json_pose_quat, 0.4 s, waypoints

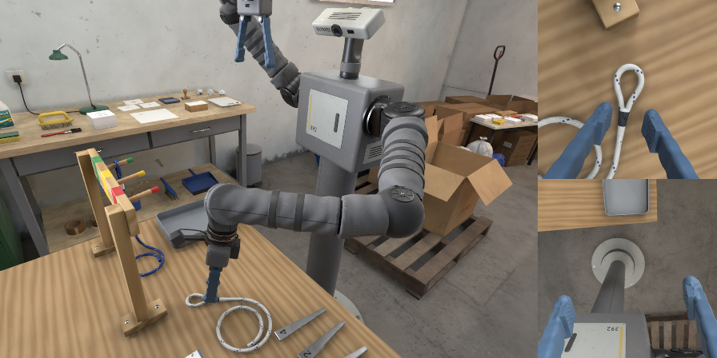R 327 -94 507, 0 0 -100, 17 -99 0, 124. L 628 223 41, 15 -8 -98, -51 -86 0, 36. Camera 808 716 627, -49 -73 -48, -84 55 3
{"right": {"position": [0.327, -0.094, 0.507], "rotation": [0.001, -0.996, -0.084, 0.000], "gripper": 0.124}, "left": {"position": [0.628, 0.223, 0.041], "rotation": [0.021, 0.961, -0.261, 0.085], "gripper": 0.036}}

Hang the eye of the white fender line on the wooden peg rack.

{"left": {"position": [0.626, 0.230, 0.026]}}
